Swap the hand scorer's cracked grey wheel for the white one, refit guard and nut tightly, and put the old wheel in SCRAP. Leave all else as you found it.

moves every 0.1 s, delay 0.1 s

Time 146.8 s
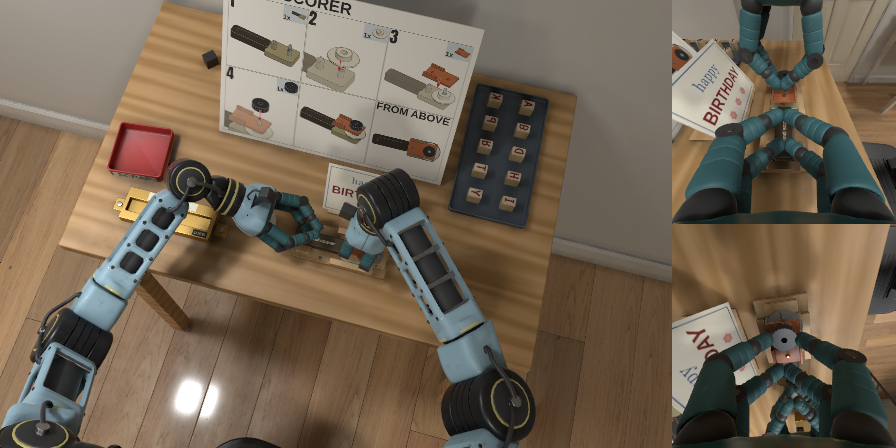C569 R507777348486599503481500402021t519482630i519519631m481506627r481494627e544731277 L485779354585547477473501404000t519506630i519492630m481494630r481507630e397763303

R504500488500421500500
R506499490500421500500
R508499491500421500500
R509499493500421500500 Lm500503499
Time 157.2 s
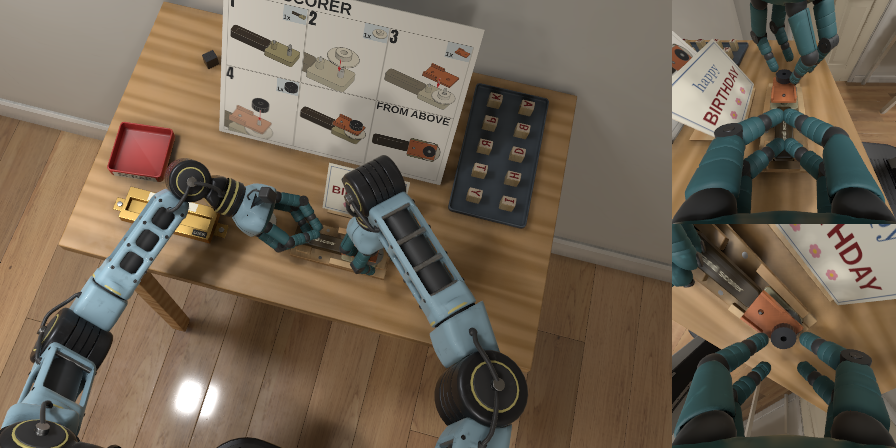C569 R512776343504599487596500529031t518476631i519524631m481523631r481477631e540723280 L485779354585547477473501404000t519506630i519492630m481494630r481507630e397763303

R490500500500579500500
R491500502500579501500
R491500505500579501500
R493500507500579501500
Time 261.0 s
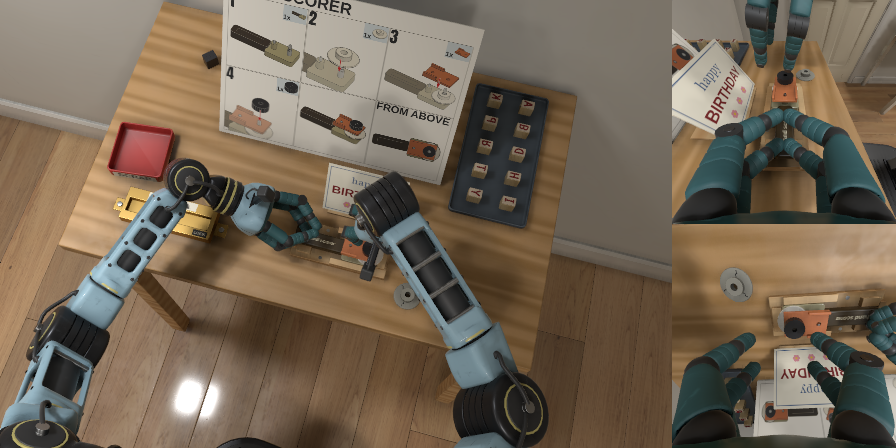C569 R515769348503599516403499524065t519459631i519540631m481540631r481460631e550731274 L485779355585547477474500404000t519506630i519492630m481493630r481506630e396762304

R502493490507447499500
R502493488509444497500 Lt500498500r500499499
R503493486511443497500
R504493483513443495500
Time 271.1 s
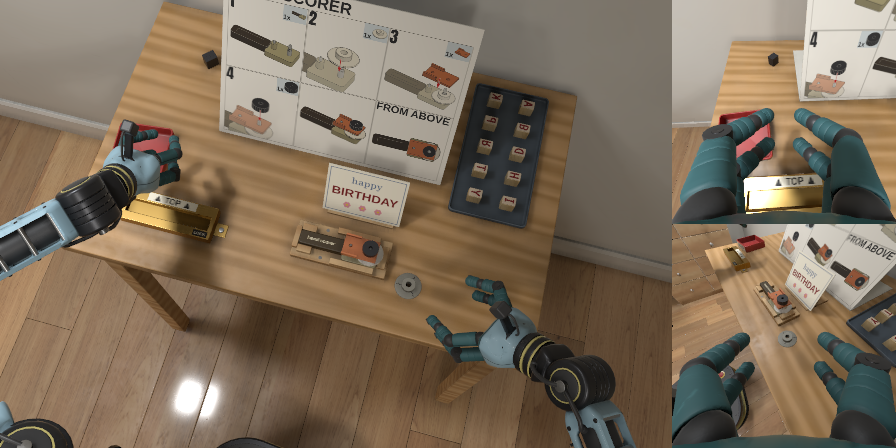C569 R542761317443558558571500570070t519457631i519543631m481543631r481458631e586727209 L419765390524564573595499470020t519518632i519482631m481482631r481518631e353719297

L469529528500496500500e508506510
L480525518
R500499499 L489519509
L496512504
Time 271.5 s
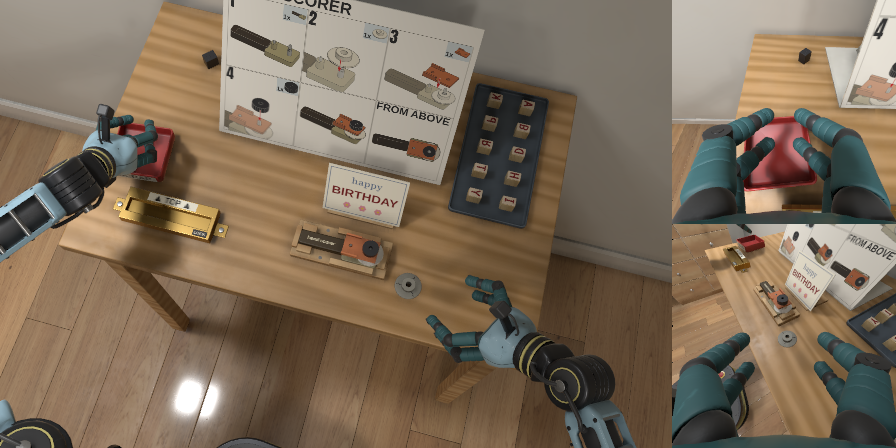C569 R542762317443558558571501570070t519457631i519543631m481543631r481458631e586726209 L409774400520564574597499474020t519518632i519482631m481482631r481518631e354721299

L499505501
hold
hold
hold
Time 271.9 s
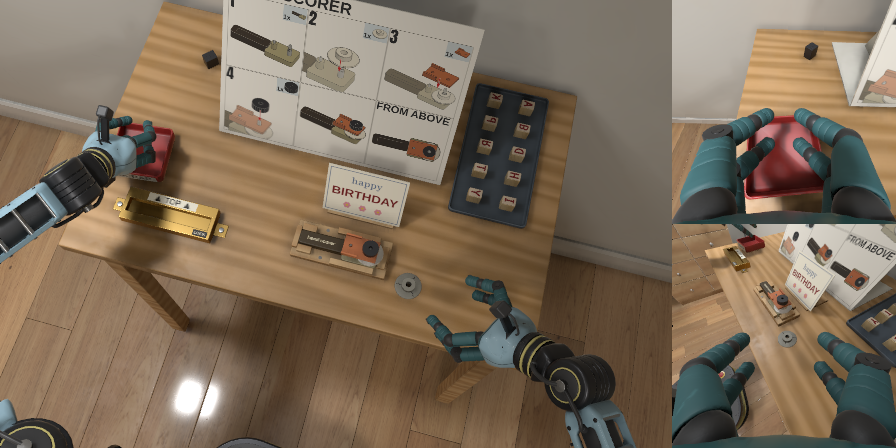C569 R542761317443558558571501570070t519457631i519543631m481543631r481458631e586727209 L409777401520564574597499474020t519518632i519482631m481482631r481518631e355721299

hold
hold
L501499499
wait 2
L505498494t500509499i500490500m500491500r500509500
L511497489
L523496478t500508500i500492500m500492500
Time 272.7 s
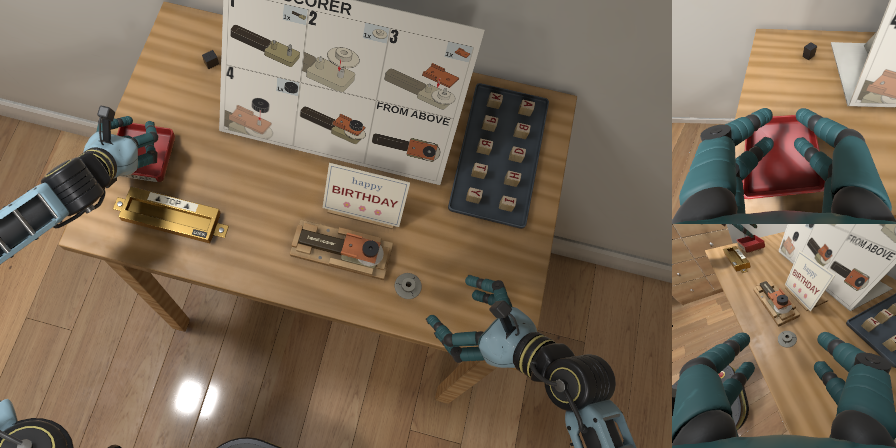C569 R542761317443558558571501570070t519457631i519543631m481543631r481458631e586727209 L410776399520564574597499474032t519524631i519476631m481476631r481524631e355721299

L534495468t500503500
L547494456
L555493448
L561492444501501500500
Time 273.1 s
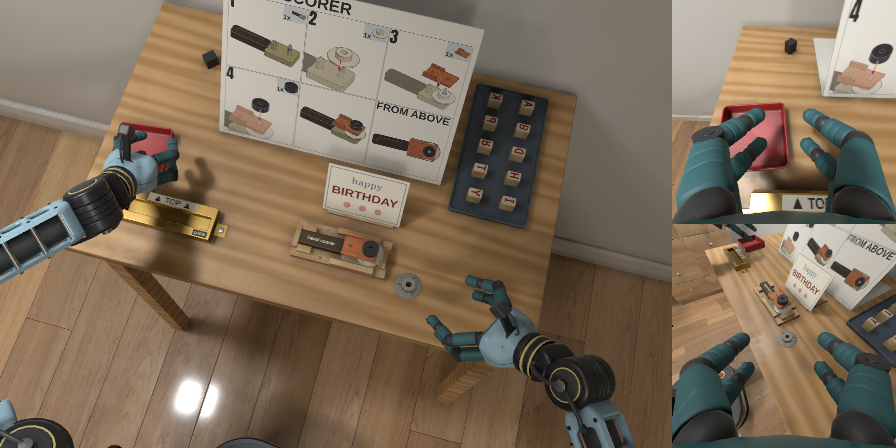C569 R542761317443558558571501570070t519457631i519543631m481543631r481458631e586727209 L423775388520564574597499475039t519527631i519472631m481473631r481527631e354722299

L563492442
L564492442
L564492441e528518525
L565492442e537521530
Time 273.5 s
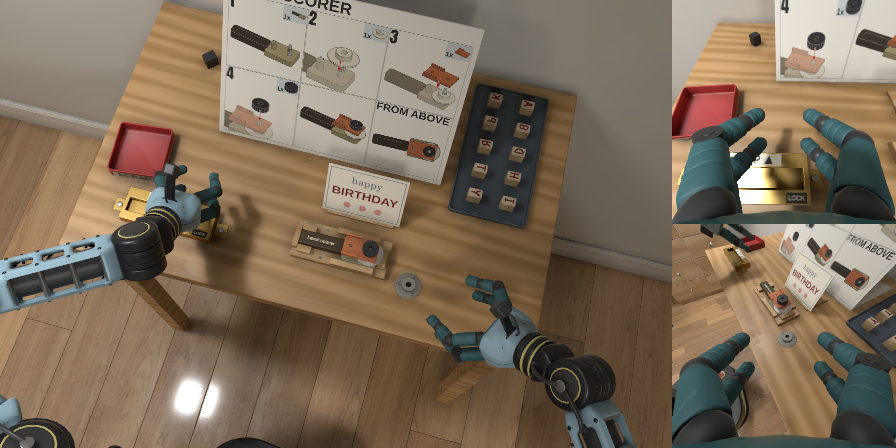C569 R542761317443558558571501570070t519457631i519543631m481543631r481458631e586727209 L442772370520563575597500474039t519527631i519472631m481472631r481527631e360726304

L566492442
L567492444500501501500
L568494445
L569494448e576523530
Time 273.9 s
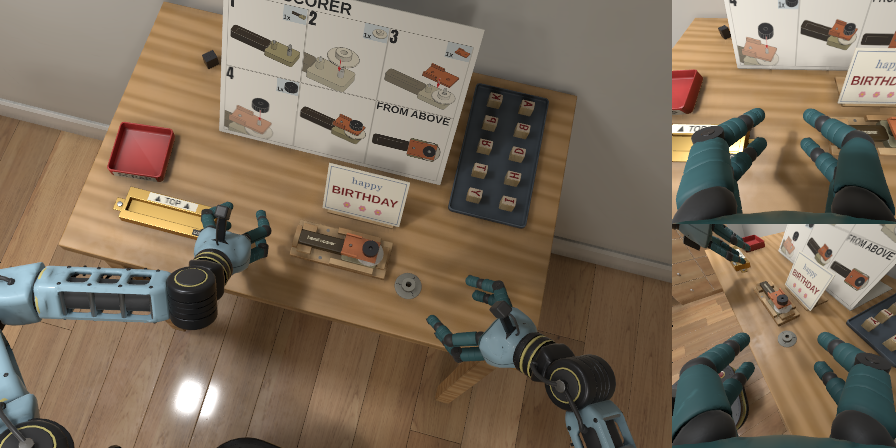C569 R542761317443558558571501570070t519457631i519543631m481543631r481458631e586727209 L463770352520563575596500473039t519527631i519472631m481472631r481527631e376734314

L571496450e584512528
L574497455e590495526
L577499461500501500500e595478521
L580501471e594465514
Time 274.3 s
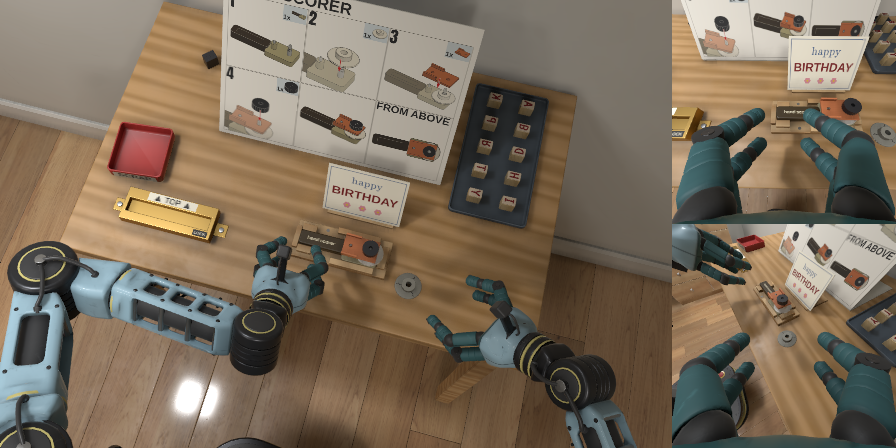C569 R542761317443558558571501570070t519457631i519543631m481543631r481458631e586726209 L487770337520563575596500473039t519527631i519472631m481472631r481527631e403736322

L581504481e591458504
L580509492e587455493
L576512500e575470484
L566516504e561487479
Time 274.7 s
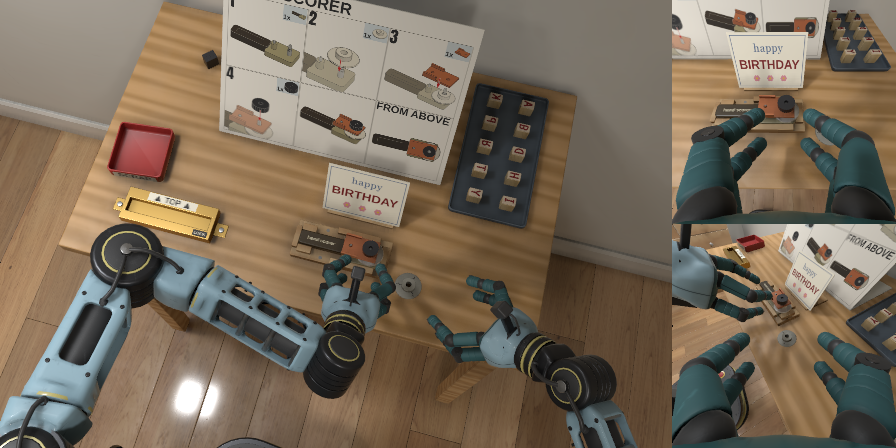C569 R543761316443558558571501570070t519457631i519543631m481543631r481458631e586726209 L512772333520563575596502473039t519527631i519472631m481472631r481527631e432723321

L553518505
L536519503
L521519502e517504489
L509513501
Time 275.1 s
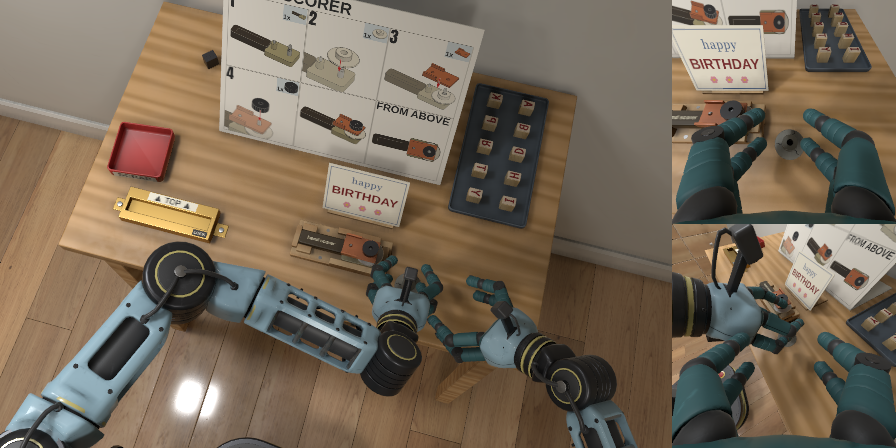C569 R543761316443558558571501570069t519458631i519543631m481543631r481458631e586726209 L527778334520563575596501473039t519527631i519472631m481472631r481527631e445724315

L503507500
hold
hold
hold
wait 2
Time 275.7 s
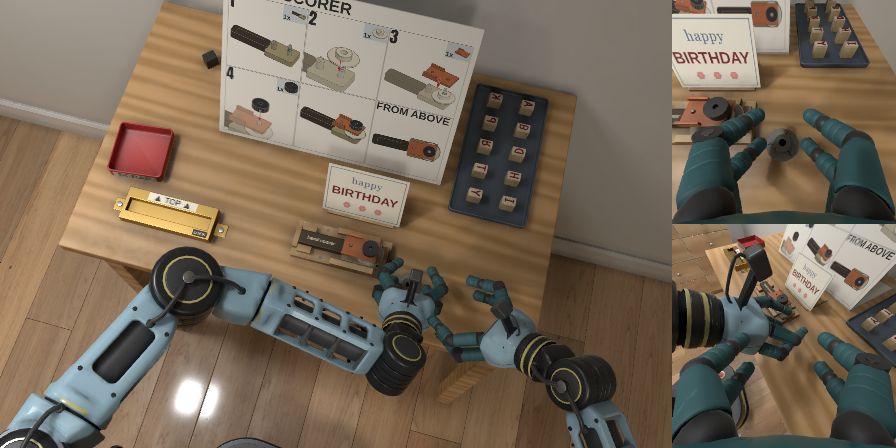C569 R542761316442558558571501570070t519457631i519543631m481543631r481458631e586727209 L528780335521564574596500472039t519527631i519472631m481472631r481527631e446724315

hold
hold
L497500500
hold
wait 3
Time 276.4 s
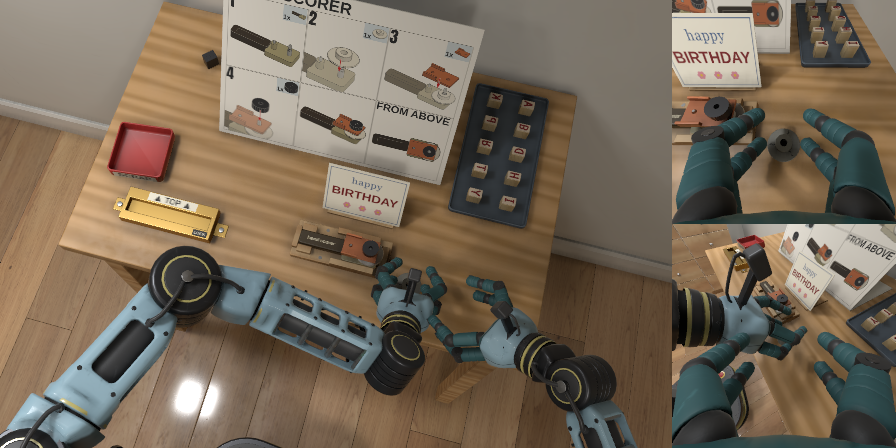C569 R542761316442558558571501570070t519457631i519543631m481543631r481458631e586727209 L527780335521564574596500472039t519527631i519472631m481472631r481527631e445724315

L499503500
L498506501500501500500
L498510501
L498511501
L498511500
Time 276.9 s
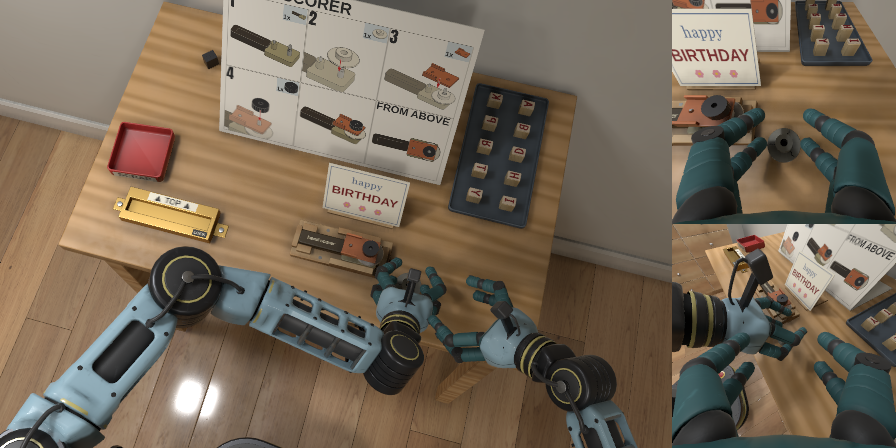C569 R542761316442558558571501570070t519457631i519543631m481543631r481458631e586727209 L527782335522564574596500472039t519527631i519472631m481472631r481527631e445725315

L499509499
L499506499
L499503499500500499500
hold
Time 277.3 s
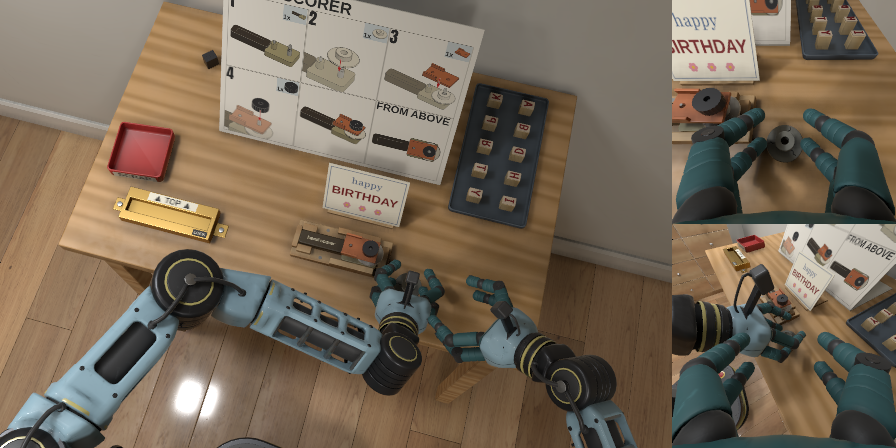C569 R542761316442558558571501570070t519457631i519543631m481543631r481458631e586727209 L527785335522564574596501472039t519527631i519472631m481472631r481527631e445726314

hold
hold
Lt500494500i500505500m500505500
Lt500490500
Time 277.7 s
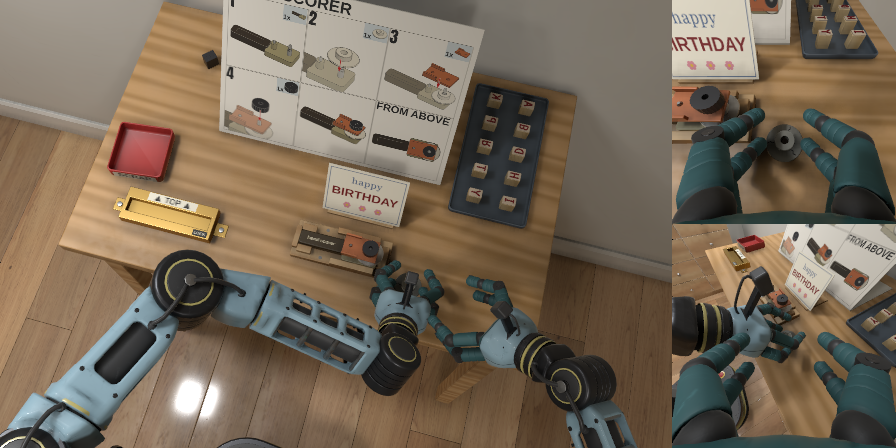C569 R542761316442558558571501570070t519457631i519543631m481543631r481458631e586727209 L527786335522563574596500472037t519526631i519473631m481473631r481527631e445726314

Lt500495500i500505500m500505500
Lt500495500i500505500m500499500
Li500505500m500499500
Lt500499500i500501500m500502500r500499500
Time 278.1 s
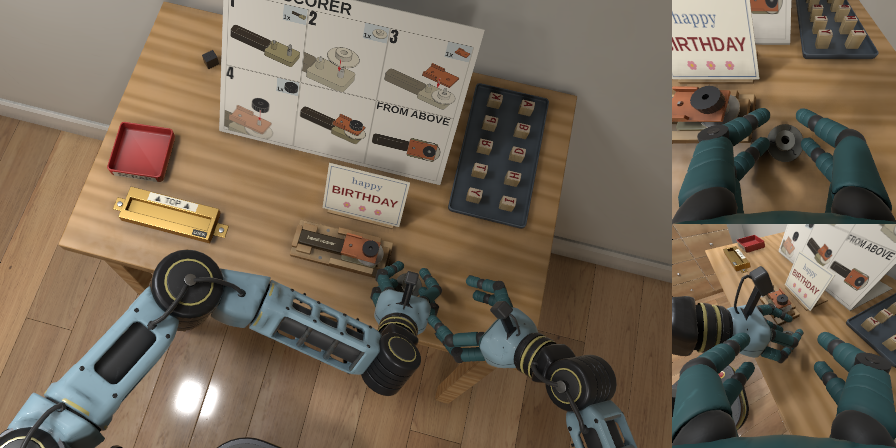C569 R542761316442558558571501570070t519457631i519543631m481543631r481458631e586727209 L527786335522563574596500472023t519518631i519479631m481475631r481528631e445726314

Lt500496498i500507497m500511497r500491498
hold
Lt500495499i500507498m500511497r500490498
Lt500496499i500506499m500509498r500491498
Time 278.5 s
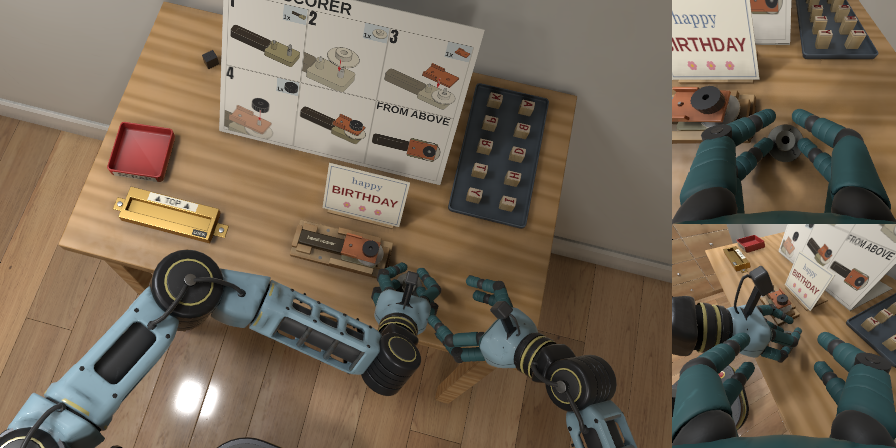C569 R542761316442558558571501570070t519457631i519543631m481543631r481458631e586727209 L527785335522563574596500472013t519514629i519485629m481480630r481524630e445726314

Li500505499m500510497r500490498
Lt500497499i500505499m500511497r500489497
Lt500497499i500504498m500513496r500487496
L499499500t500497499i500504498m500514495r500486496
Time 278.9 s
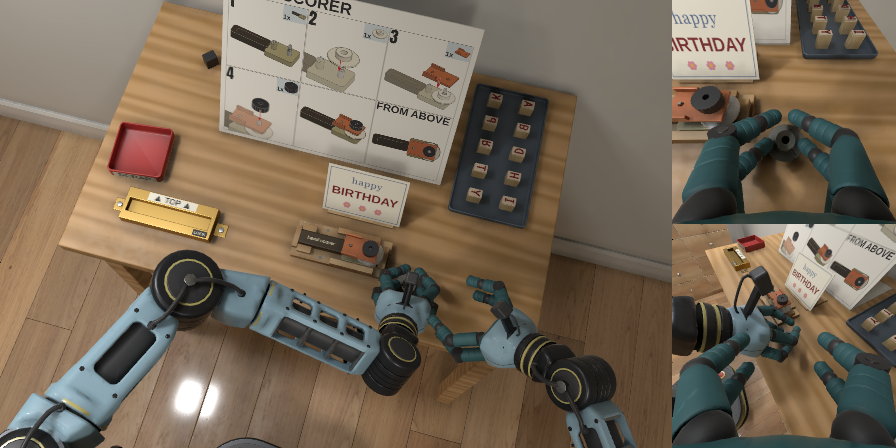C569 R542761316442558558571501570070t519457631i519543631m481543631r481458631e586727209 L527785335522564574596500472003t519511628i519491628m481480630r481524630e445726314

L499498500t500497499i500504498m500515495r500485496
L499495500i500504498m500517494r500483495
L499492500t500509503i500489505m500503501r500493501
L499489499r500492500
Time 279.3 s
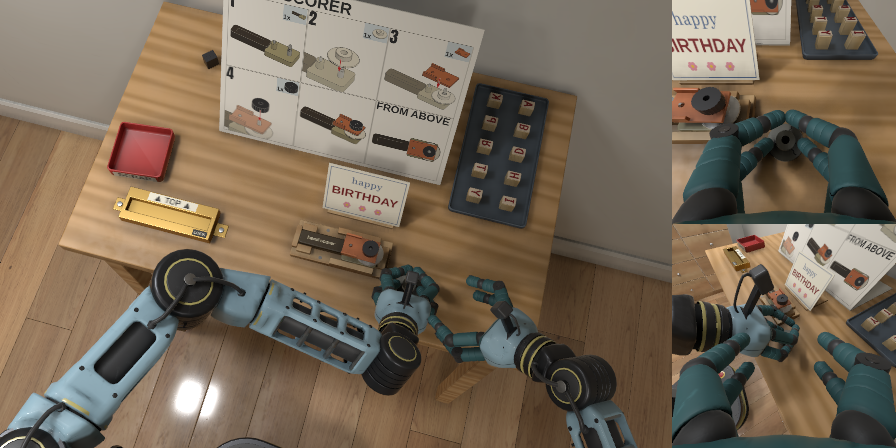C569 R542761317442558558571501570070t519457631i519543631m481543631r481458631e586727209 L527785335522564574596500472001t519510628i519493627m481480631r481523631e445726315

L499487499r500491500
L499488499r500497500
L498490500r500501500
L498493500m500499500
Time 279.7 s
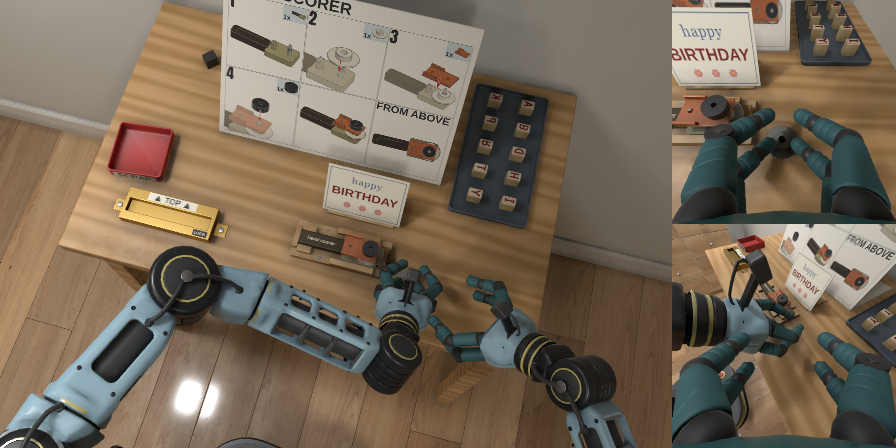C569 R542761316442558558571501570070t519457631i519543631m481543631r481458631e586727209 L527781335522564574596500472019t519518631i519483631m481483631r481516631e445724315

hold
hold
hold
hold
Lt500510500i500490500m500490500r500510500
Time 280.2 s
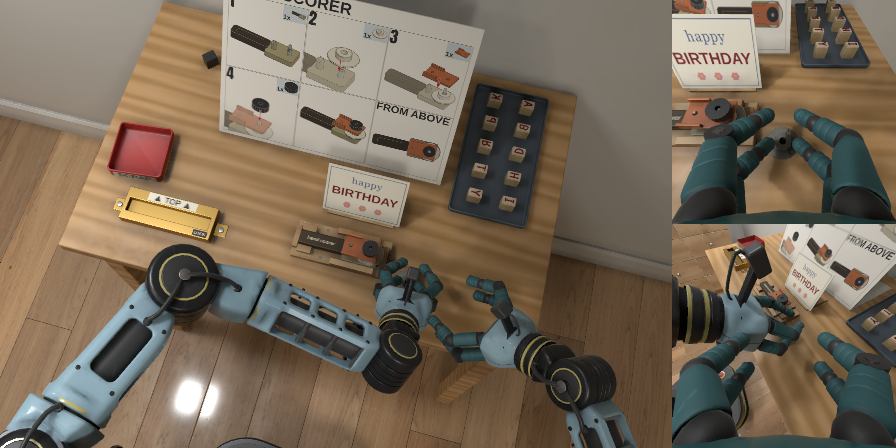C569 R542761316442558558571501570070t519457631i519543631m481543631r481458631e586727209 L527780335522564574596500472019t519518631i519482631m481482631r481518631e444724315

hold
Lm500492500
hold
hold
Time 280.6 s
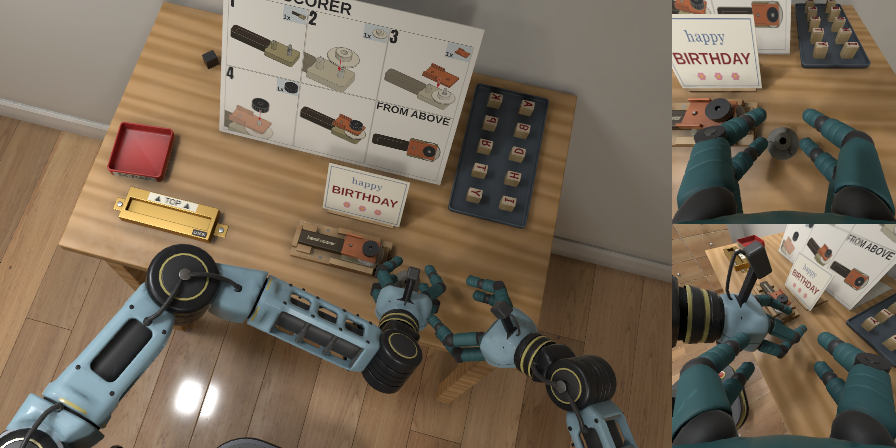C569 R542761316442558558571501570070t519457631i519543631m481543631r481458631e586727209 L527780335522563574596500472038t519527631i519473631m481473631r481527631e444724315

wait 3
L499503501
L499507502
L499510502
L498512502
L498512501
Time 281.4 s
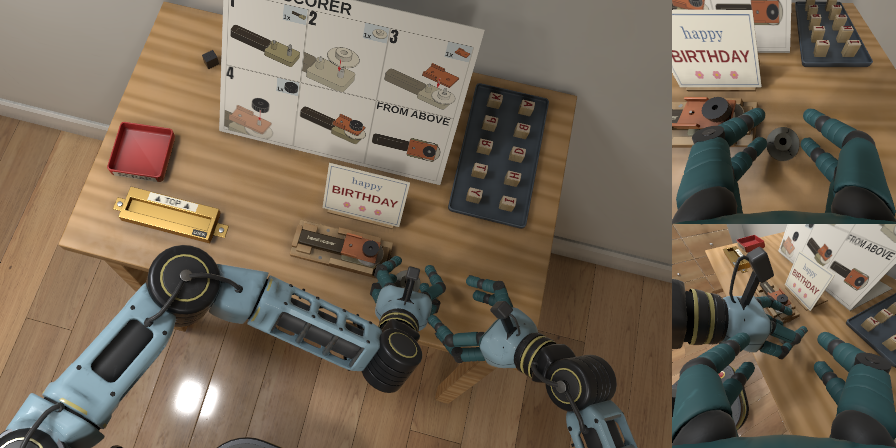C569 R542761316442558558571501570070t519457631i519543631m481543631r481458631e586727209 L527782336522563574596500472039t519528631i519473631m481473631r481528631e445725315

L499510500
L499506499
L499503499
hold
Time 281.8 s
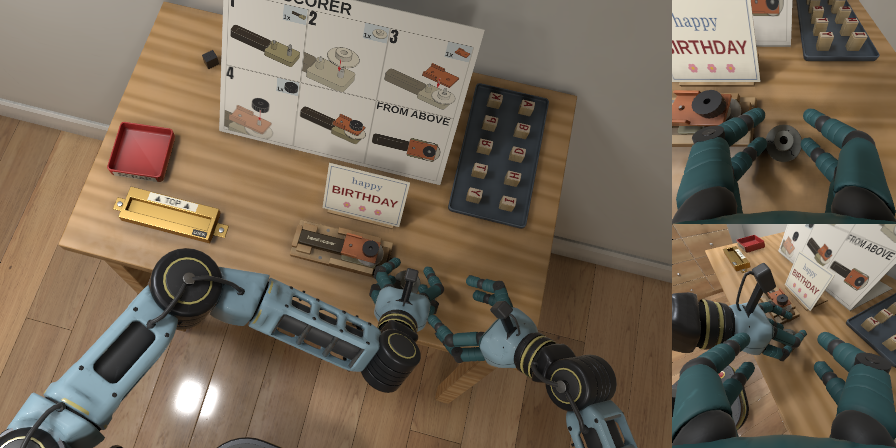C569 R542761316442558558571501570070t519457631i519543631m481543631r481458631e586727209 L527785336522563574596500472039t519528631i519473631m481473631r481528631e445726315

hold
Lt500495500i500505500m500506500r500494500
Lt500490500m500501500r500490500
Lt500496500i500505500r500500501
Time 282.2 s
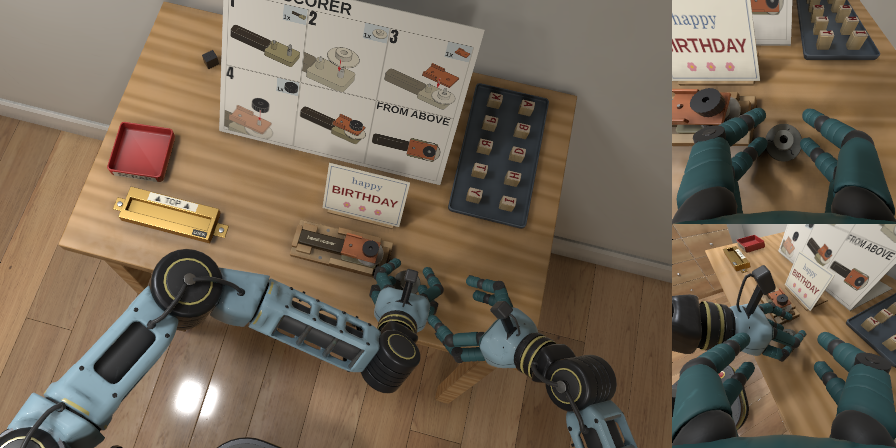C569 R542761316442558558571501570070t519457631i519543631m481543631r481458631e586727209 L527786336522563574596500472034t519525631i519474631m481473632r481526631e445726315

Lt500496501i500506500r500502500
Lt500497501i500505500
Lt500494498i500508497m500510497r500488497
Lt500496498
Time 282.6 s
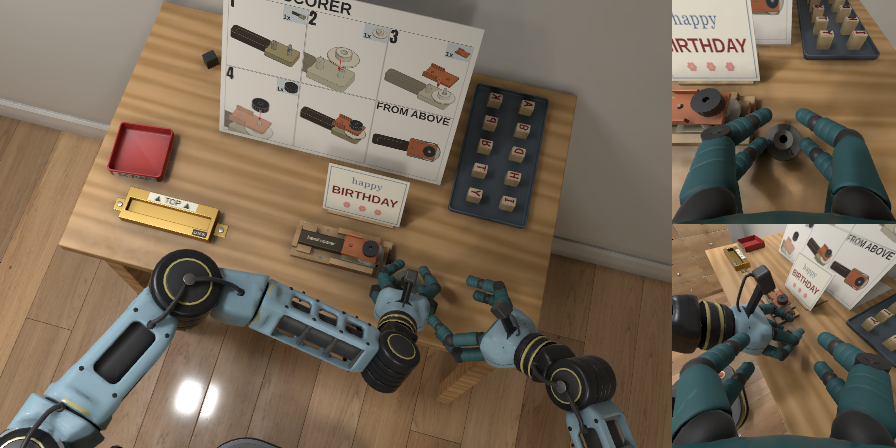C569 R542761316442558558571501570070t519457631i519543631m481543631r481458631e586727209 L527786336522564574596500472020t519518631i519482631m481474631r481525631e445726315

Lt500496498i500507497m500511497r500486497
Lt500497499m500509498
Lt500496499i500505499m500511498r500489497
Li500505499m500512497r500487496
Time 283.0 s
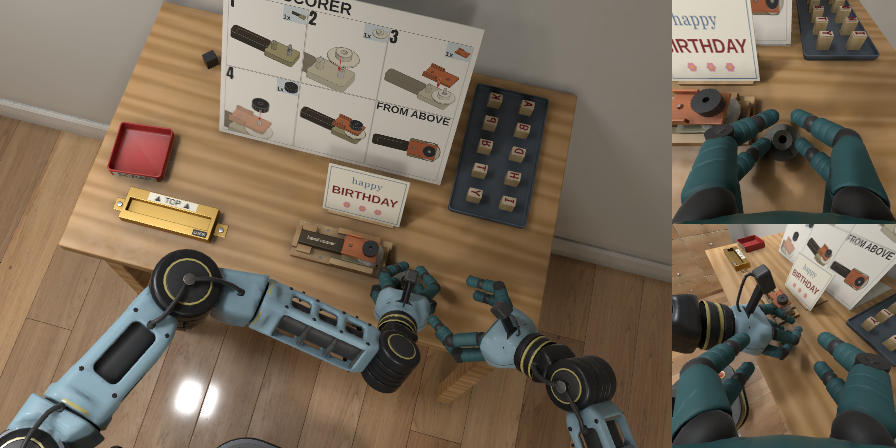C569 R542761316442558558571501570070t519457631i519543631m481543631r481458631e586727209 L527785336522563574596500472009t519513629i519488628m481477630r481520631e445726315

Lt500497499i500505499m500513497r500486496
Lt500497499i500504499m500514496r500484495
L499499500t500497499i500504498m500516495r500483494
L499498500t500507503i500490504m500505500r500497500
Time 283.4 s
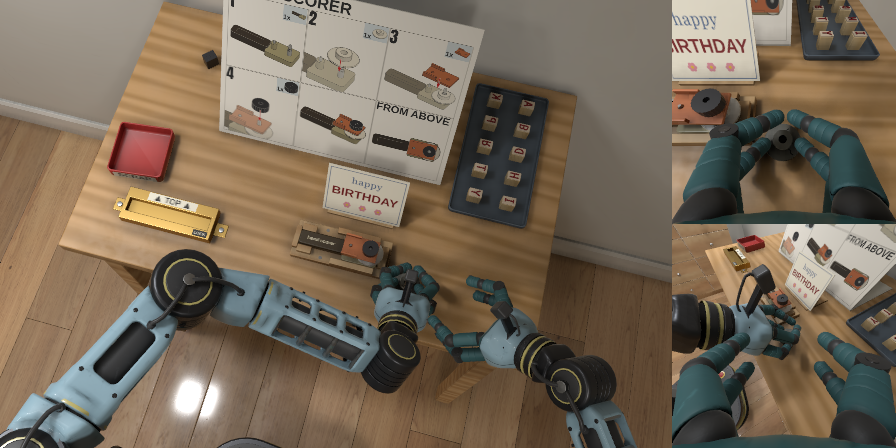C569 R542761316442558558571501570070t519457631i519543631m481543631r481458631e586727209 L527785336522564574596500472000t519510628i519493627m481477631r481520631e445726315

L499496500m500507500
L499493500r500496500
L499489500m500508500r500495500
L499487500r500493499
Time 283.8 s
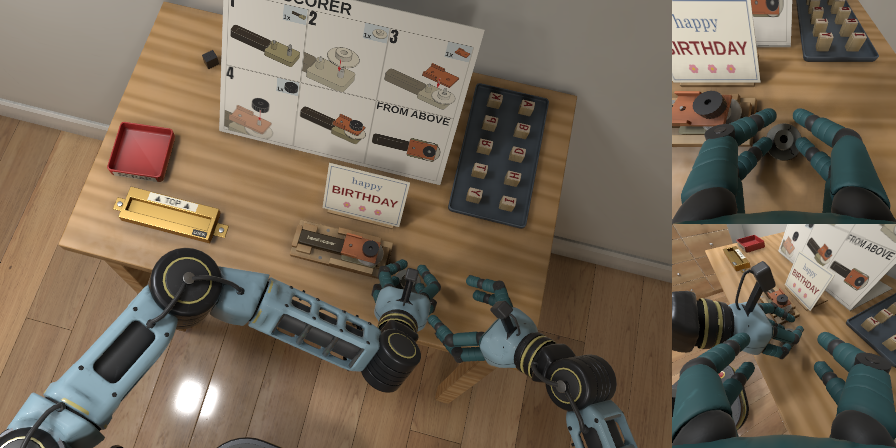C569 R542761317442558558571501570070t519457631i519543631m481543631r481458631e586727209 L527784336522564574596500472017t519517631i519483631m481479632r481522632e445725315

L499487499m500508499
L499490499m500508498r500492498
L498493500m500509498r500491498
L498496500m500510497r500490497
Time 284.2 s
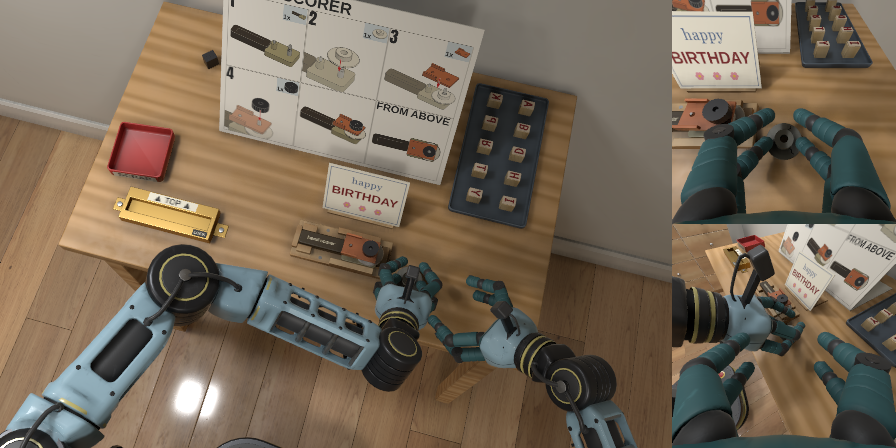C569 R542761316442558558571501570070t519457631i519543631m481543631r481458631e586727209 L527781336522564574596500472018t519517631i519483631m481479633r481522632e444724316

Lr500489497
hold
Lm500511496r500488496
Lm500512496r500487496
L499502499m500512495
L499506499m500513495r500486495
L499509499m500514495r500485495
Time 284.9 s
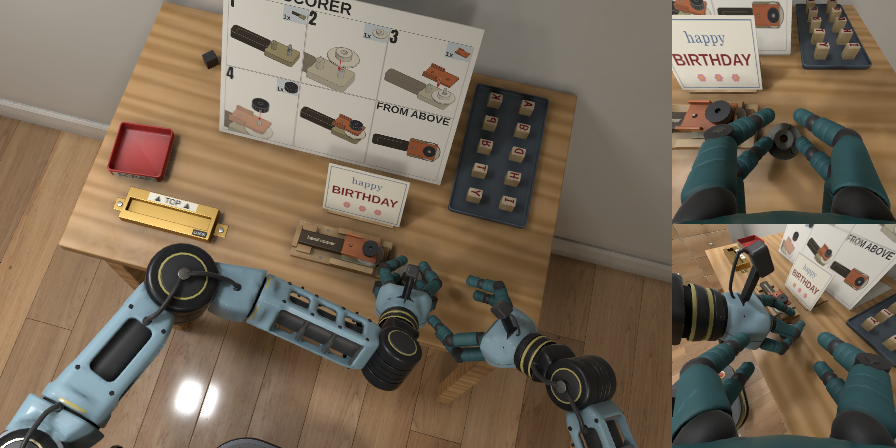C569 R542761316442558558571501570070t519457631i519543631m481543631r481458631e586727209 L527781336522563574596500472018t519517631i519483631m481479632r481521632e444724316

L499511500m500514495
L499511500m500515494r500484494
L499510499m500516494
L499507499t500509500i500491500m500507495r500493495
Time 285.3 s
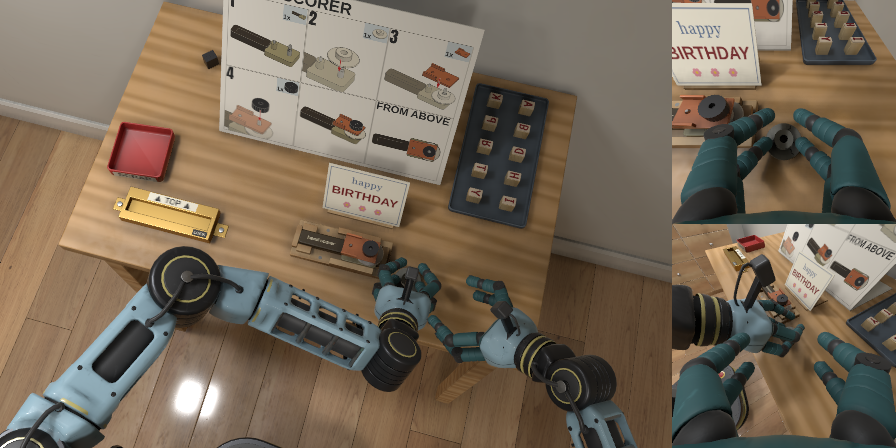C569 R542761316442558558571501570070t519457631i519543631m481543631r481458631e586727209 L527784336522564574596500472018t519517631i519483631m481479632r481521632e445726315

L499502499m500506495r500494495
Li500492500m500505496r500495496
Lm500504497r500495497
Lm500503498r500496498
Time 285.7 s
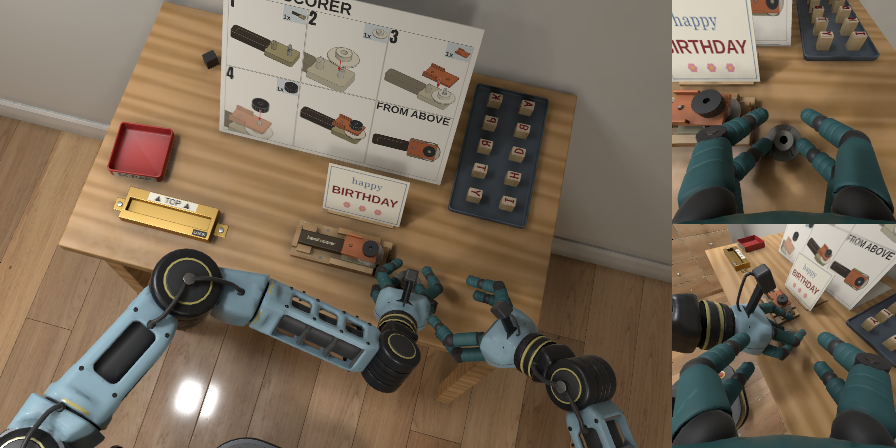C569 R542761316442558558571501570070t519457631i519543631m481543631r481458631e586727209 L527785336522564574596500472035t519526631i519475631m481478629r481522629e445726315

Lr500497499
Lm500502500r500498500
Lm500501500r500499500
Lm500500501r500500501
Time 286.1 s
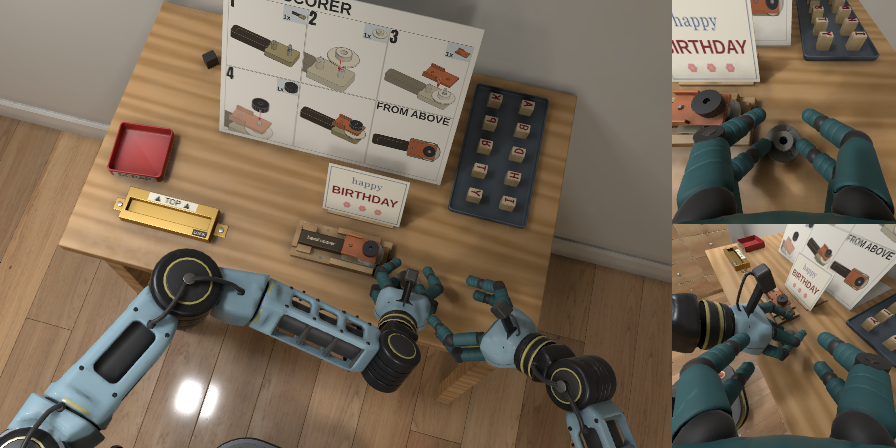C569 R542761316442558558571501570070t519457631i519543631m481543631r481458631e586727209 L527785336522563574596500472036t519526631i519474631m481478629r481522629e445726315

Lm500499501r500501501
Lm500498502r500503501
Lm500496502r500504501
Lr500504501
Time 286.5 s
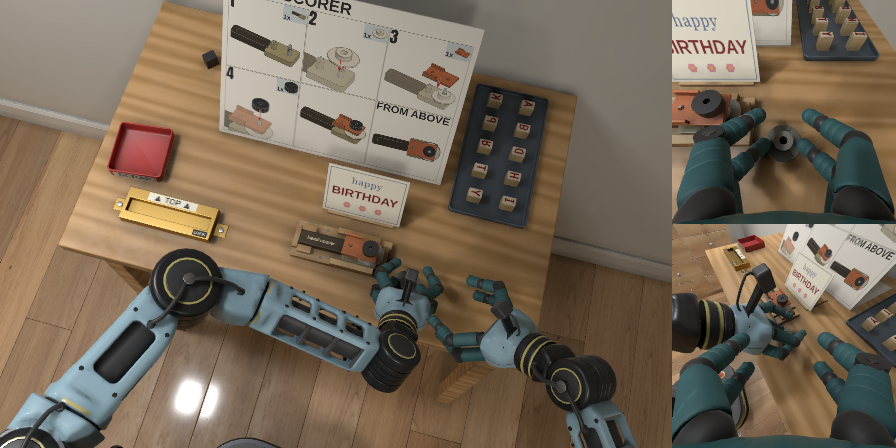C569 R542761316442558558571501570070t519457631i519543631m481543631r481458631e586727209 L527785336522563574596500472036t519526631i519474631m481476631r481524630e445726315

hold
hold
Lm500499500
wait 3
L499500500
L499501501
hold
hold
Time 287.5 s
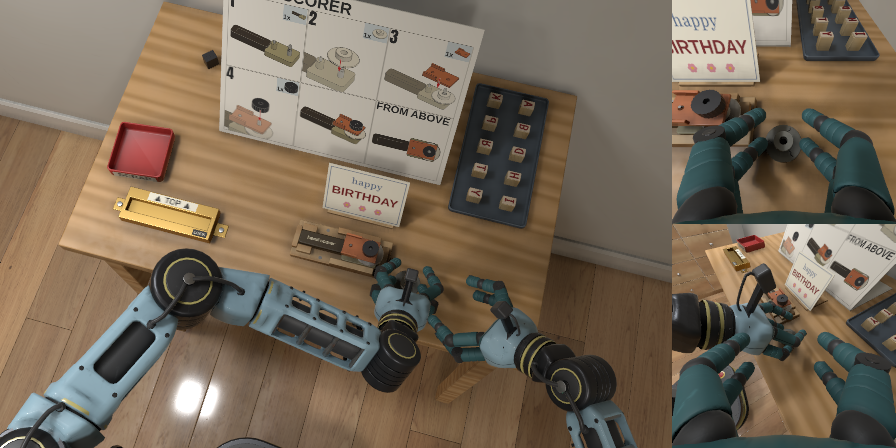C569 R542761316442558558571501570070t519457631i519543631m481543631r481458631e586727209 L527785336522563574596500472036t519526631i519474631m481473631r481526631e445726315

L498500500
Lt500495500i500505500r500495500
hold
Lt500495500i500505500
Lt500495500i500505500r500495500
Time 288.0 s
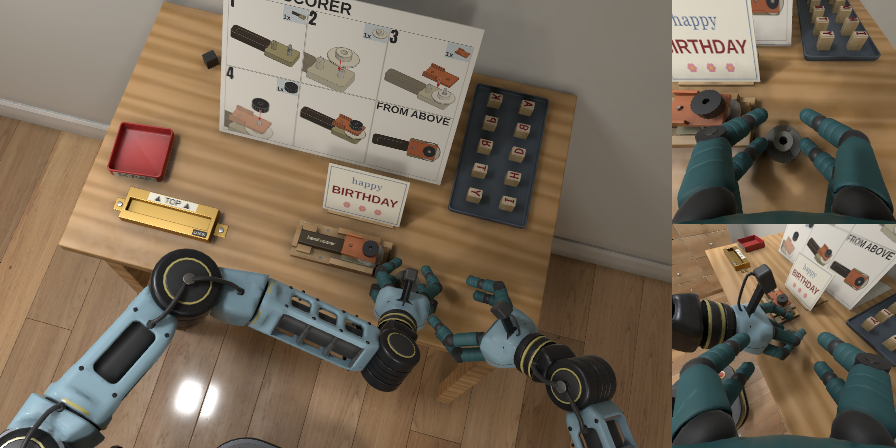C569 R542761316442558558571501570070t519457631i519543631m481543631r481458631e586727209 L527786336522563574596500472029t519522631i519477631m481473631r481524631e445726315

Li500505500r500494500
hold
Lt500496499i500506498m500508498r500493498
L499500500t500489496i500517493m500521494r500481493
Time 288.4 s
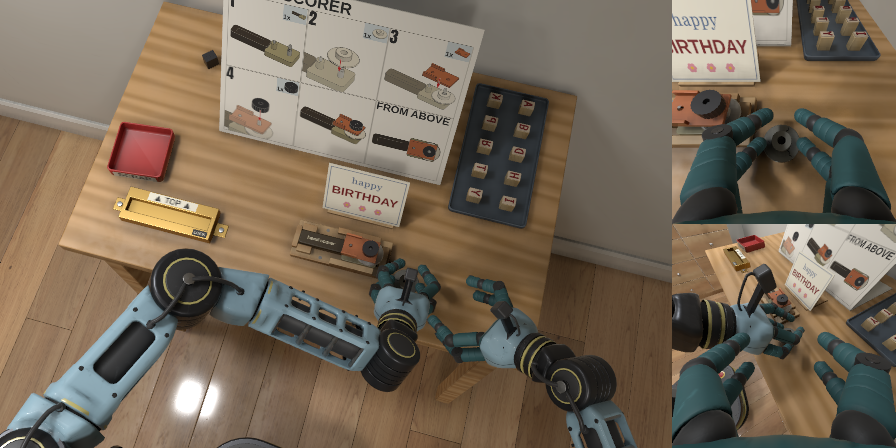C569 R542761316442558558571501570070t519457631i519543631m481543631r481458631e586727209 L527785336522563574596500472019t519518631i519482631m481472631r481522632e445726315

Lt500482492i500526487m500532488r500471486
Lt500484493i500523488m500529488r500473487
L499500500t500510504i500487505m500507501r500499501
L499499500m500508501
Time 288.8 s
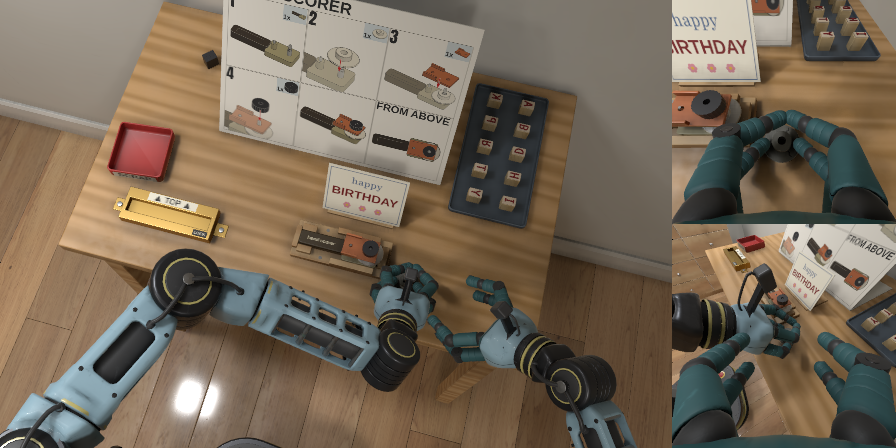C569 R542761316442558558571501570070t519457631i519543631m481543631r481458631e586727209 L527785336522564574596500472000t519507627i519496625m481476630r481519631e445726315

L499497500m500509500r500498500
L499495500m500509500
L499491500t500501500m500509499r500495499
L499488499m500509498r500494499
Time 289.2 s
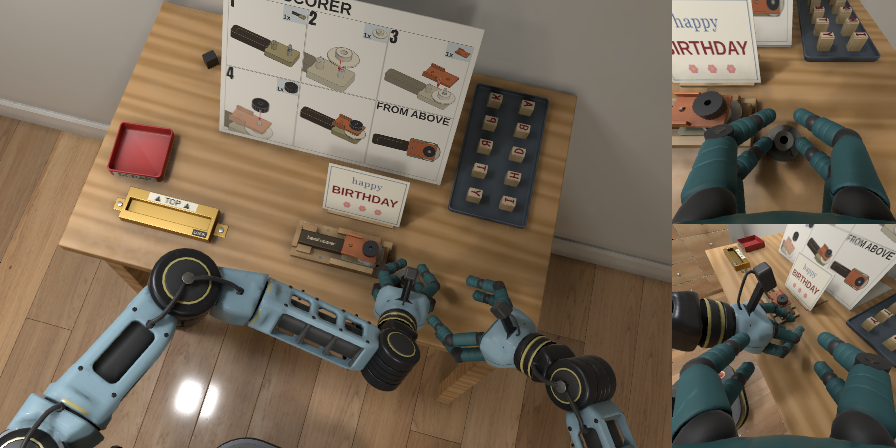C569 R542761316442558558571501570070t519457631i519543631m481543631r481458631e586727209 L527785337522564574596500472018t519518631i519483631m481479632r481521632e445726315

L499487499m500509497r500493498
L499488499m500509497r500491498
L499491500
Lm500510496r500489497
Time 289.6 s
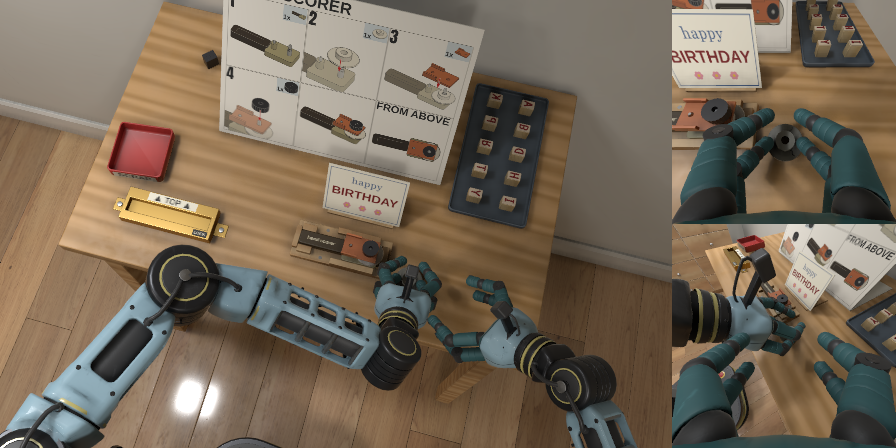C569 R542761316442558558571501570070t519457631i519543631m481543631r481458631e586727209 L527781336522563574596500472019t519518631i519482631m481480633r481523632e444724316

Lr500488497
Lr500488496
Lm500511496r500487496
Lm500511495r500486495
Lm500512495r500485495
